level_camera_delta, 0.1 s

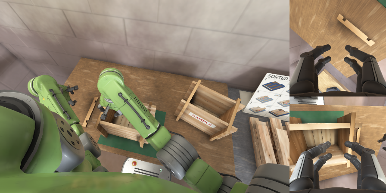R -159 594 264, -21 98 5, -95 -22 24, 34, tips 19 -25 147, 18 26 147, -18 25 146, -18 -25 146. L -431 673 372, -12 94 31, 37 33 -87, 36, tips 18 26 147, 18 -26 147, -18 -26 147, -18 26 146. Base. Head 13 60. Camera 845, 0 87 50, 100 0 0

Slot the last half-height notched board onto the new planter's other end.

R559493505505499521500t500500500i500500500m500501500r500499500 L516526473489464494499t500500500i500501500m500500500r500500500 B500500500
